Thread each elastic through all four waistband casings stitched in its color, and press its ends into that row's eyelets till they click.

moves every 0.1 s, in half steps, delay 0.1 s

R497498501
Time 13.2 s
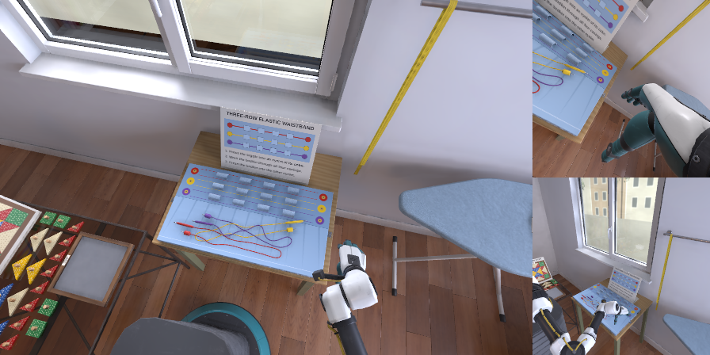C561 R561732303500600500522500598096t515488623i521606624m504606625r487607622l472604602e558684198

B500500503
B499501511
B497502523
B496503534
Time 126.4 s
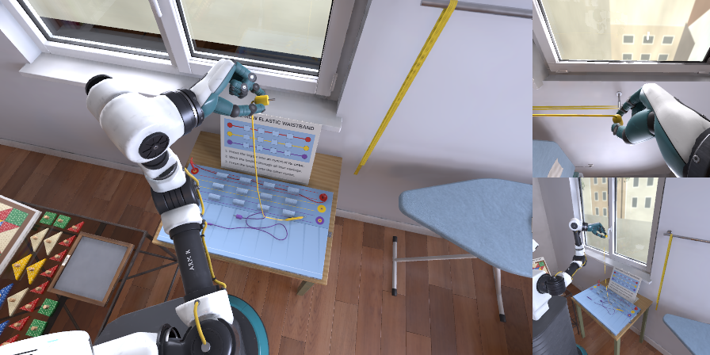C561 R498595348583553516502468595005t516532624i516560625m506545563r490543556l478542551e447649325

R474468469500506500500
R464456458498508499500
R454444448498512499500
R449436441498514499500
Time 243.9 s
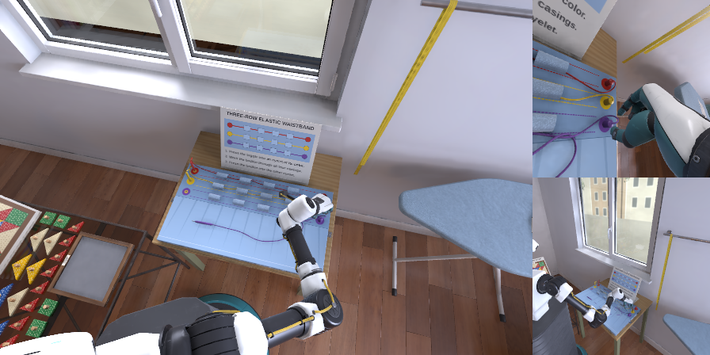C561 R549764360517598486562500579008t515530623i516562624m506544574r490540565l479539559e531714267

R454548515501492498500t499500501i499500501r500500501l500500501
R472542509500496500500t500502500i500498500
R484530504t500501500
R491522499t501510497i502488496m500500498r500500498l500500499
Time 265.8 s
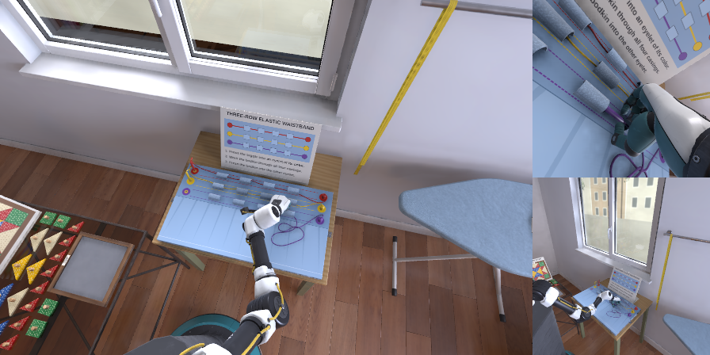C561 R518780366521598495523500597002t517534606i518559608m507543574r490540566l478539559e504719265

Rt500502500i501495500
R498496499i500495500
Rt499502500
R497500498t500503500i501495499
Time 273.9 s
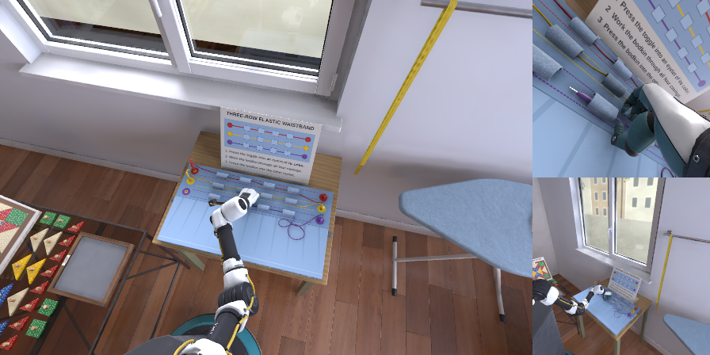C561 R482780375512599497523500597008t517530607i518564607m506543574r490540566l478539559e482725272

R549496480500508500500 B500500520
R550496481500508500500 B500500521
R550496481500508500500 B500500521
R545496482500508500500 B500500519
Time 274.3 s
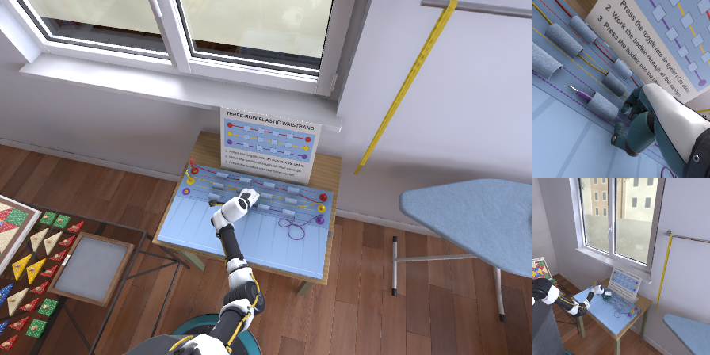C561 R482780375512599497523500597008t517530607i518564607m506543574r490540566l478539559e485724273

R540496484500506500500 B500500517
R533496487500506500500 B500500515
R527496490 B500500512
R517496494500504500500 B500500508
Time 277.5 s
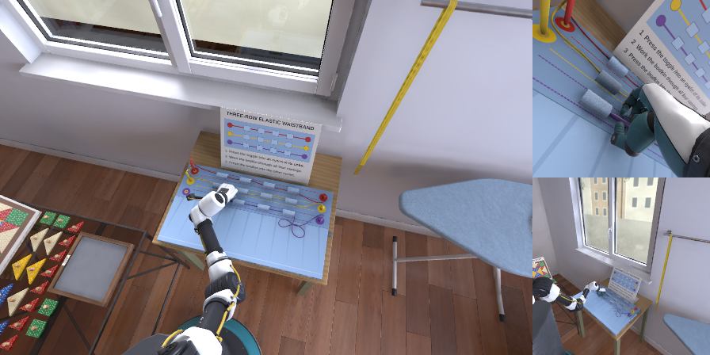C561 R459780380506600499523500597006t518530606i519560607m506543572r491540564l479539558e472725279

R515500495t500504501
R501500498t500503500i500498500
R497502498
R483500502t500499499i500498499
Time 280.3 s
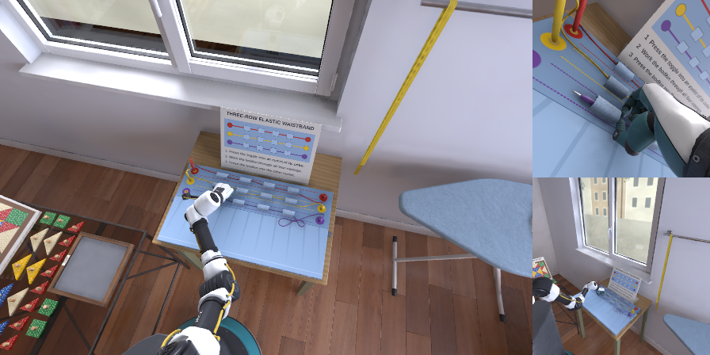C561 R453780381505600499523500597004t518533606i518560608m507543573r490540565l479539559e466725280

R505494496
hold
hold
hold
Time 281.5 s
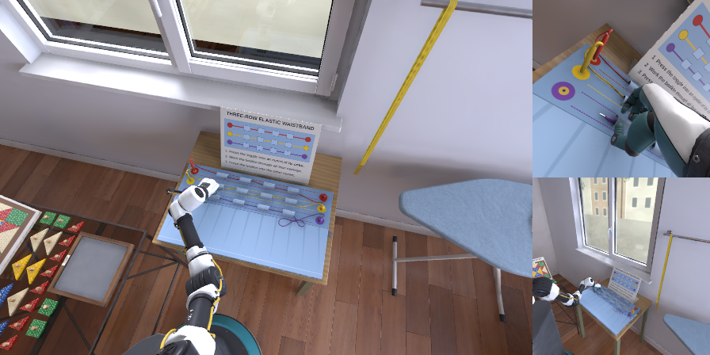C561 R436776384501600500523500597009t518530606i518564608m506543574r490540566l479539560e454722283

R504532498
R504516498
Rt500502500i500495500
R499496497i500495500
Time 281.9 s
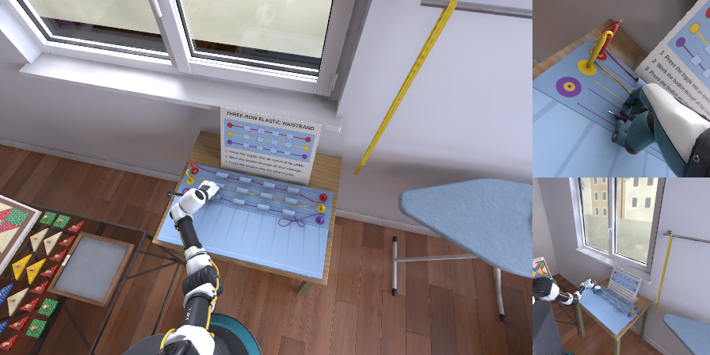C561 R437781384501600500523500597001t518535606i519558608m506543574r490540566l479539560e453722283

R499496497t500502500i500495500
R496498500t500499499i500499499
R474498506t501502498i501498498m500501498r500500499l500500498
R445496512501498503500t501504497i501496497m501500497r500500497l501500497
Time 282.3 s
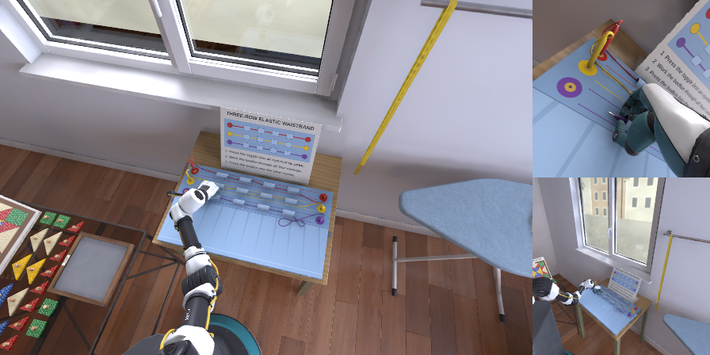C561 R436781385501600500523500597000t517534606i519556608m506543574r490540566l479539560e453722283

R421496510500488504500m500500497
R411496502501476505500t500503499i500496499m500500497r500500497l501501497
R422496492502470508500m500500497r500500497
R439496486501470510500t500504499m500500497l500500498
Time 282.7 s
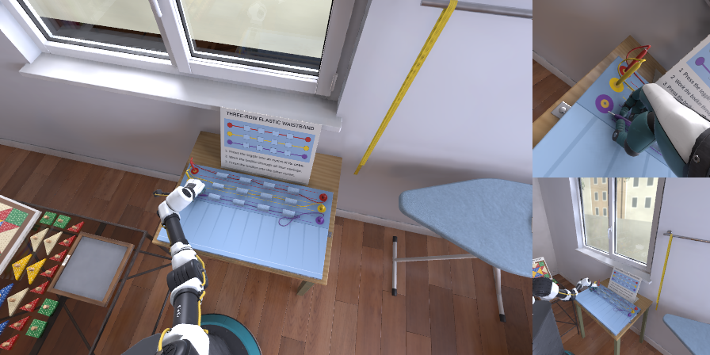C561 R417781386496600500508500600000t518535605i519555608m506543569r491540562l479540556e442717286

R453496482501472510500i501496498m500500497r500500497l500500498
R463496483501476505500t500503499i500497498
R478494490501486503500t500501499i500499499m500500501r500501500l500501500
Rt500499500i500501500m500500502r500500502l500500501
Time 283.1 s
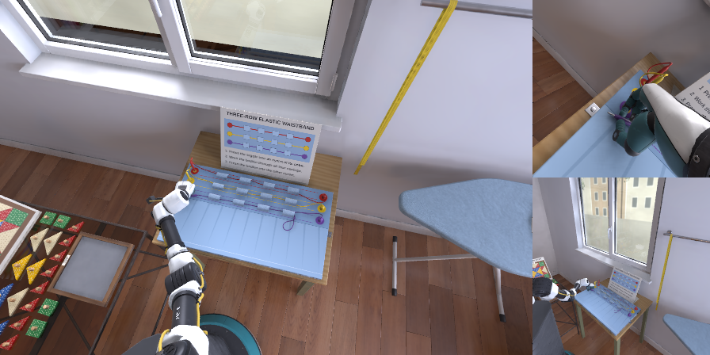C561 R409781384492600500492500600000t518536606i519555608m506544567r491540559l479540554e442718285

R501492498499500506500t500496501i499503500
R508492498499500513500t500494502i499505500
R517492498499500522500t500493501i499508500m500500502r500500502l500500502
R521494500496500530500t500498500r499500503l500499504
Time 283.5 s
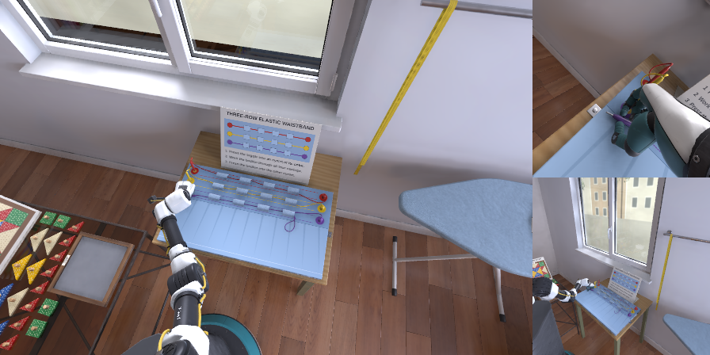C561 R410780384485599499491500600006t518530607i518560608m506543569r491540561l479540555e443719284

R525496501496500535500t500500499m500500502r499501503
R530496501498500536500m500500504r500500502l500500502
R531496499499500534500r500500502l500500501
R528496500498500531500
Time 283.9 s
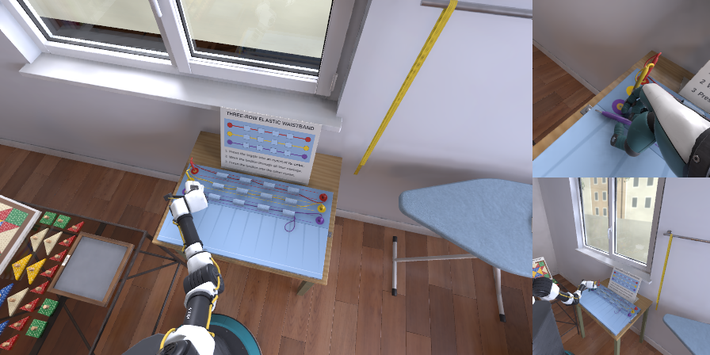C561 R414780384461592497491500600010t518529606i517565608m506543573r490540565l478539559e454721284

R519496499498500520500
hold
R499494497499500502500
hold
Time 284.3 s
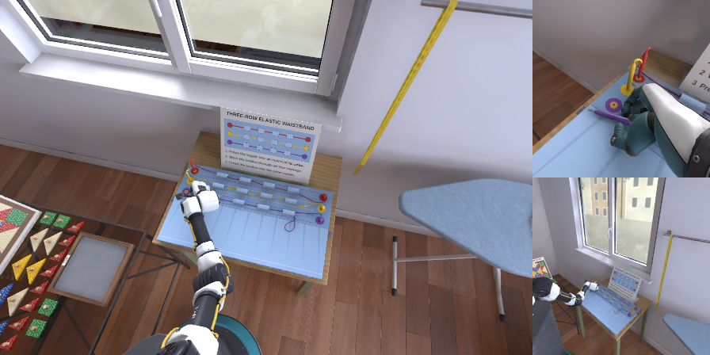C561 R417780384450587496492500600010t518529606i517565608m506543574r490540566l478539559e461721285

hold
R498500499500492500500t500505500i501495500
R495504501500488500500
R496502502500492500500i501495500
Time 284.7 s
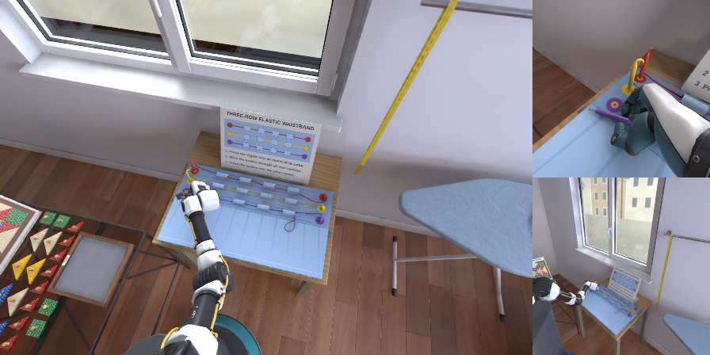C561 R417780385450587494488500599007t518532606i518563608m506543574r490540566l478539559e461721286

R498500499500496500500i500495500
R500496496t500501500i500495500
Rt500501500i500495500
Rt500503500i501495500
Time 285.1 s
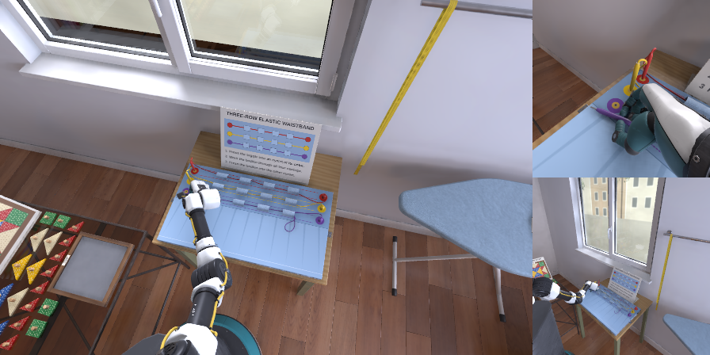C561 R417780385451587492485500599000t518534606i518556608m506543574r490540566l478539559e460719288

R499498497t500501499i500498498
R499496497t500505497i501494496m500500498r500501498l501501498
R498492496501500498500t501510494i502491493m500500497r500500497
R499486495502500497500t501511494i502490494m500500497r500500497l501501497
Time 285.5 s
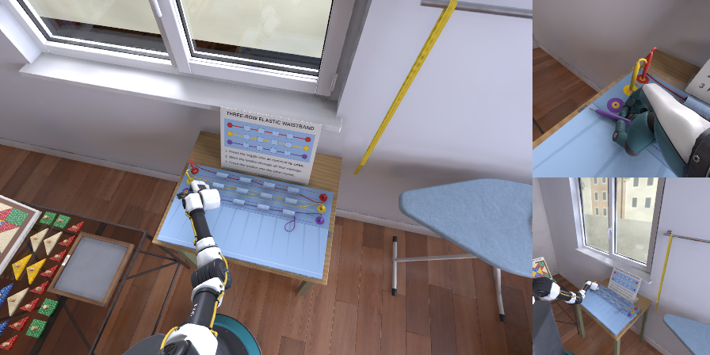C561 R417780385451587492485500599000t517535606i519555608m506543573r490541564l479540558e460719288

R497482494502500492500t501510495i502490495m500500497r500500497
R495476493505496484500t501506498i501494497m500500497r500500497l500500498
R493472492506492478500m500500497r500500497l500500498
R492470493509490473500m500500497r500500497l500500498
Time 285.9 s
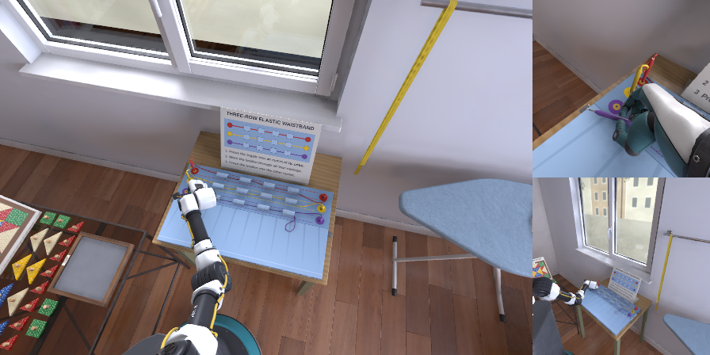C561 R416776384461592494482499598000t518535606i519555608m507543568r490540560l479540555e460721285

R492470493511486469500m500500497l500501498
R491472495513480470500m500500497r500501497l500501498
R492474498513478473500
R489476498513478473500m500501498l500501498
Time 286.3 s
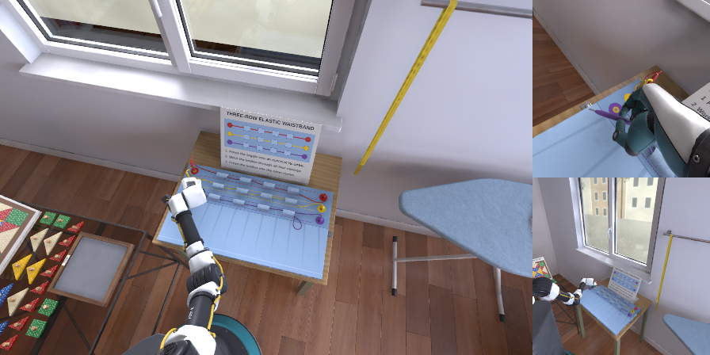C561 R415772383479598498471496596000t518535606i519555608m507544565r490541558l478541552e457721285

R489476498513478473500r500501499
R490476497514476471500
R491478495514476471500
R493478496512478472500m500501499r499502499
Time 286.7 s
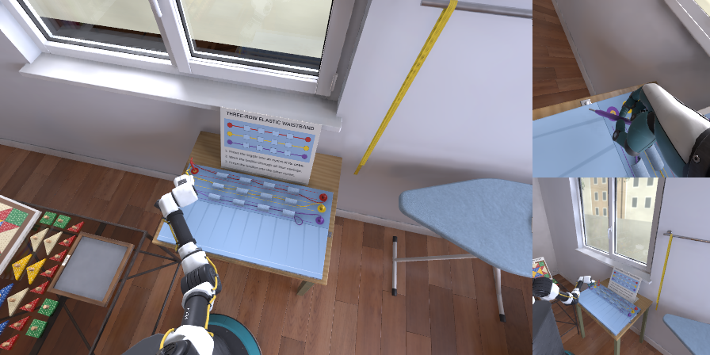C561 R414767384502600508452494588000t518536606i519555608m507545563r490542556l478542551e451721284

R492478498512478472500
R490480497513478473500
R492482498515476474500
R492484498517476478500
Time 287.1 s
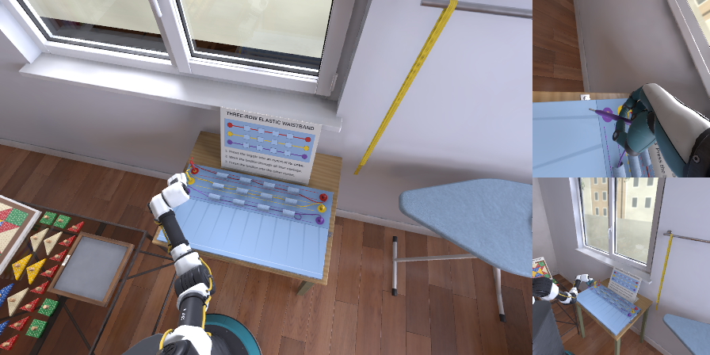C561 R413764384520596519437498578000t518536606i519555608m507545563r490543556l478542551e447721283

R495486501520476481500
R495492501521474484500
R496494502522474485500
R496496502523474488500
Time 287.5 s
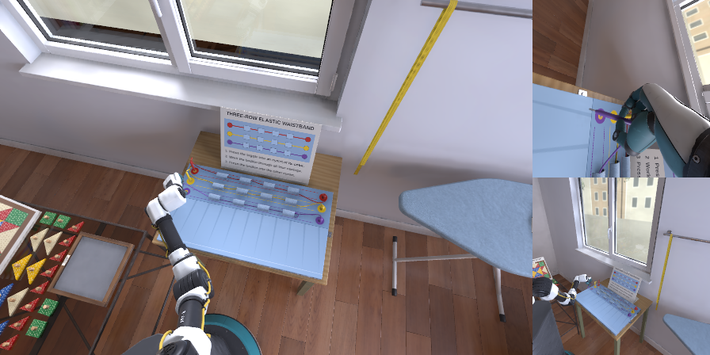C561 R412762386527589538423496564000t518536606i519555608m507545563r490543556l478542551e447724280

R495496504525472489500
R497498505525472489500
R499496506525472489500t501507497i501493496
R499496506524472491500t501506497i501494496
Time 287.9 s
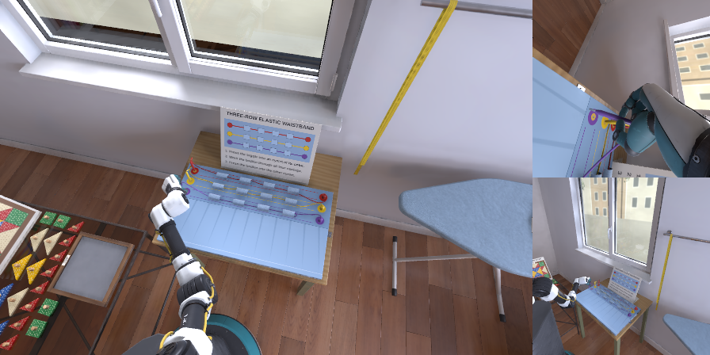C561 R412762388525579556413493548000t518536606i519555608m507545563r490543556l478542551e450725277

R497498505524472491500i501493496
R498498503525472489500i501494496
R500498504525472489500i501493496
R499496506525472489500i501494496
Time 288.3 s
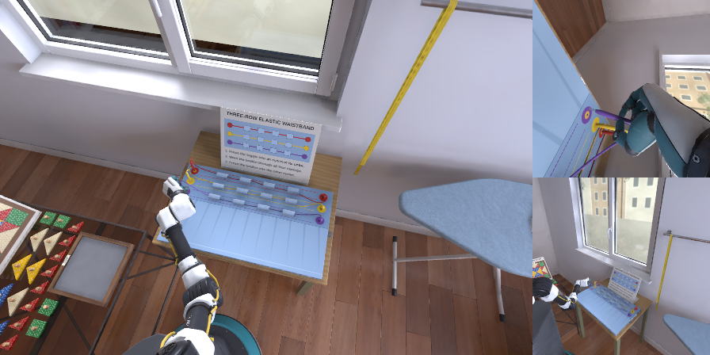C561 R411762390517566573404494527000t518535606i519555608m507545563r490543556l478542551e454727275

R499498506524474491500
R499498506521476491500
R500496504518478492500
R499496502513484494500
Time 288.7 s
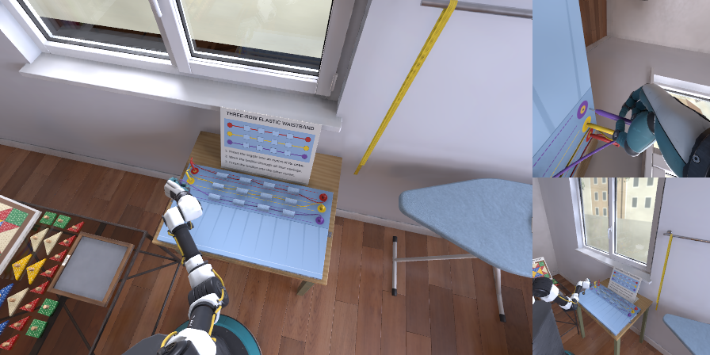C561 R410761393505550586400498506000t518535606i519555608m507545563r490543556l478542551e459727276

R500496500509490496500
hold
hold
hold
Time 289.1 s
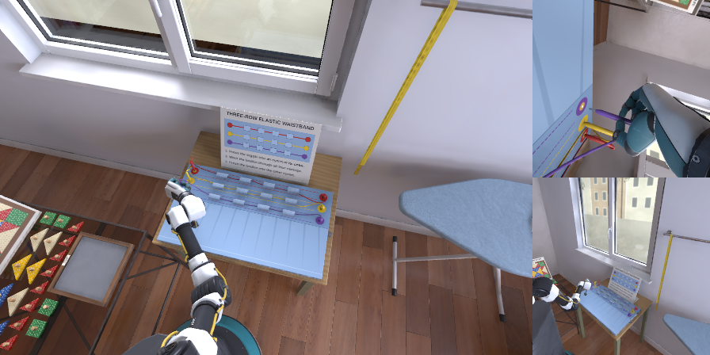C561 R410761393502547588400500502000t518535606i519555608m507545563r490543556l478542551e460727276

hold
hold
R498496499
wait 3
R498488496
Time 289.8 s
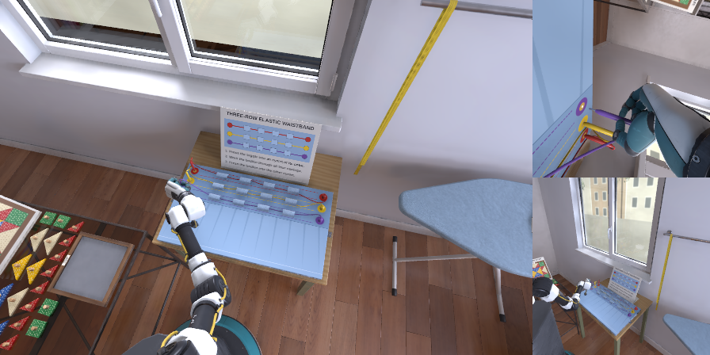C561 R410761393502547588400500502000t518535606i519555608m507545563r490543556l478542551e460727277

R495480497498502499500
R494468499496504500500
R490458501495504501500
R489450503493504500500
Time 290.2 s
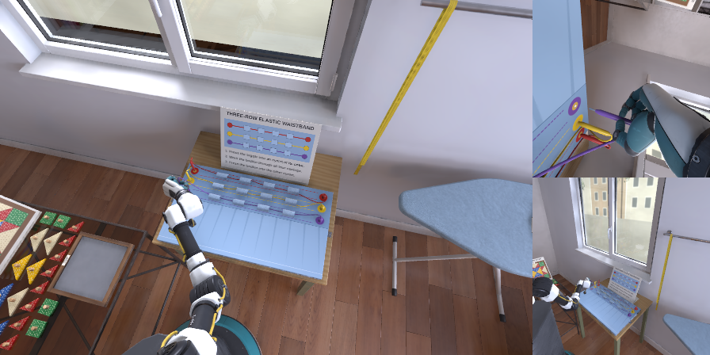C561 R409757393503549587400500504000t518535606i519555608m507545563r490543556l478542551e459727277

R487446502493506500500
R488444500493506500500
R488444500493506500500
R489448503493506500500
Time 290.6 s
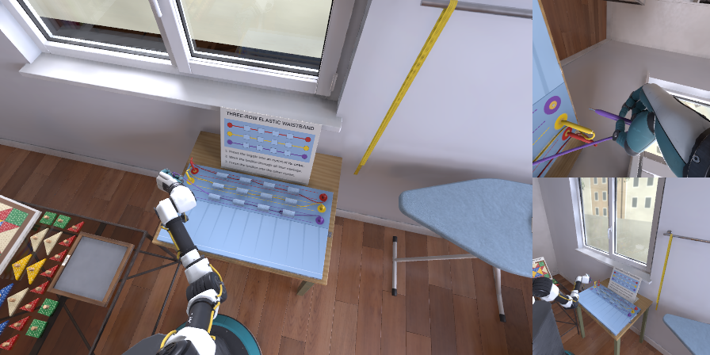C561 R406745394507554584400500508000t518535606i519555608m507545563r490543556l478542551e456725280

R490454501494504499500
R491464499496502500500
R494476499497502501500
R497486498
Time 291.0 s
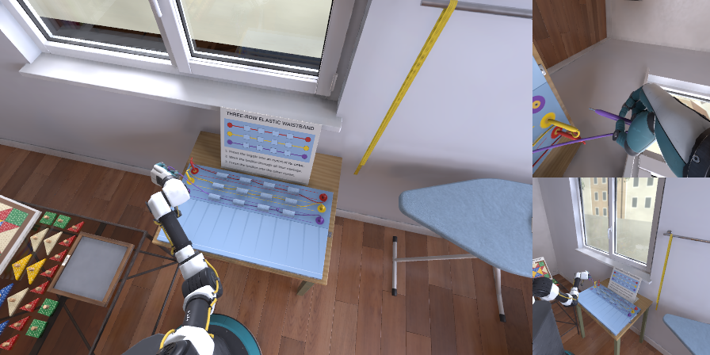C561 R405738395509557581401500511000t518535606i519555608m507545563r490543556l478542551e453723282

hold
hold
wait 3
R499494497
R499484502
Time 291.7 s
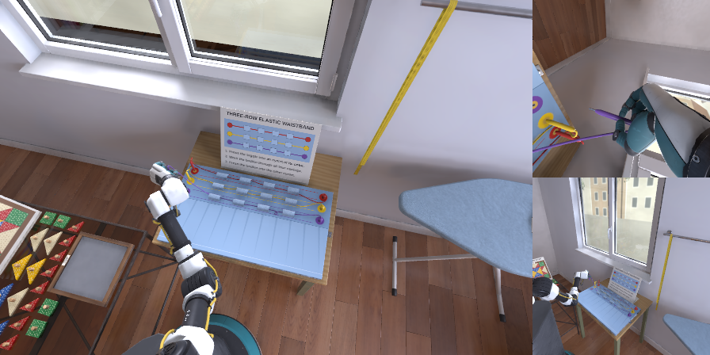C561 R405738395509557581401500511000t518535606i519555608m507545563r490543556l478542551e453723282

R497470505
R498466508
R499472509
R505496503503498499500
